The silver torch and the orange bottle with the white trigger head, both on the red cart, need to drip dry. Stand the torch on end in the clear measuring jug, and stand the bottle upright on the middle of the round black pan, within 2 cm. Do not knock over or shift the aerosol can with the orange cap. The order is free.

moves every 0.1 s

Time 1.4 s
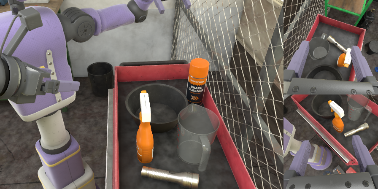C538 R460573354547553571584500445068e394578336 L521563425533552421407505465068e491587487

R498500501 L498499500500500500487
L496504499501501500500
L493511497502502501500
R497499500 L489522494504503502500
L485534491507505502500
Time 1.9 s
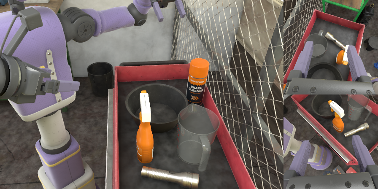C538 R460572354546553571584500445068e394578336 L518571422529556423405505468055e491590487

L482542488509507503500
L480547487510507503500
L479549487510507503500
L479549487510508504500
L480549486510508504500
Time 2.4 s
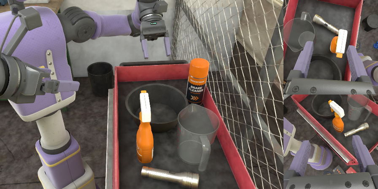C538 R460572354546553571584500445068e394578336 L508598415515571431402503482055e488600487

L480548486509507504500e497502502
L482545485508506503500e499496503
L484539483506504502500
L488530485503502501500
L493519489
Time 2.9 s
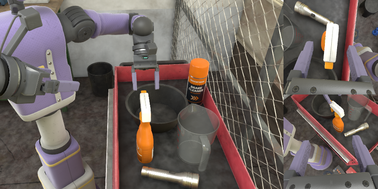C538 R460573353546553571584500445068e394578336 L501619406506579439400500490055e488599488

L496510494
L498503498500500500500
hold
hold
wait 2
L497498502
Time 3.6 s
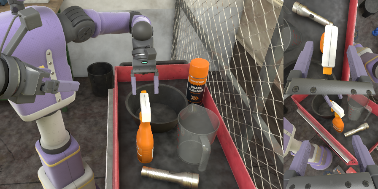C538 R460572354546553571584500445068e394578336 L500621404506579439400500490055e489598487

hold
hold
L498500501
L498505499
L498512496
L498519494
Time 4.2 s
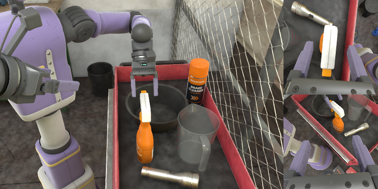C538 R460572354546553571584500445068e394578336 L500623404506579439400500491055e489597487

L498522494
L498518495
L498513498e507481495
L498507500e505487496
Le502496499
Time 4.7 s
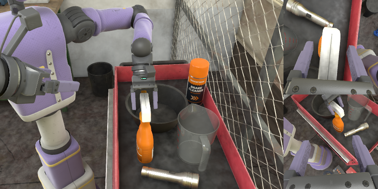C538 R460573353546553571584500445068e394578336 L500633400506579439400500491055e492592486

hold
L498499503500500500460
L498499503500500500460
L498499503500500500460
L498499503500500500465
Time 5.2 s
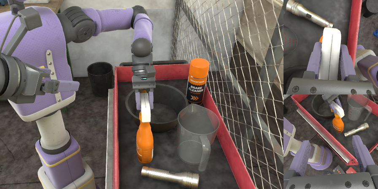C538 R460572354546553571584500445068e394578336 L500632400506579439400500490026e492592486

L498499502
hold
hold
hold
hold
hold
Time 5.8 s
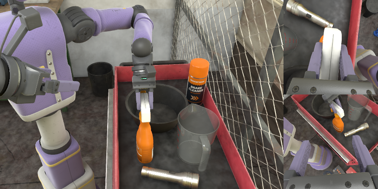C538 R460572354546553571584500445068e394578336 L500632400506579439400500490026e492592485

L497499503
L497499504
hold
hold
L497492503
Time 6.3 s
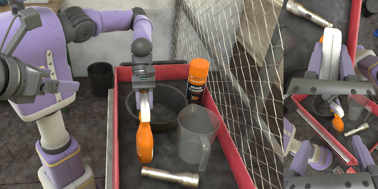C538 R460572354546553571584500445068e394578336 L500632401506579439400500490026e491594486

L498482503
L498468501
L498459500
L498456500
L498458500
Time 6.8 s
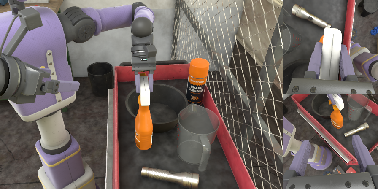C538 R460572354546553571584500445068e394578336 L500615401505580440400499490026e492589485

L498467500
L499478501
L499488501
L498492502
hold
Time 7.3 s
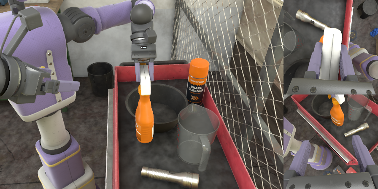C538 R460572354546553571584500445068e394578336 L500607401506579439400500490026e493584485

L498497501
L498498501
hold
hold
L498498501
hold
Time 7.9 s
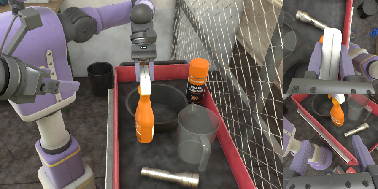C538 R460572354546553571584500445068e394578336 L500607401506579439400500490026e493584485

hold
hold
L500498508500498500500
L502497516500496499500
L504497525499494499500e492539504
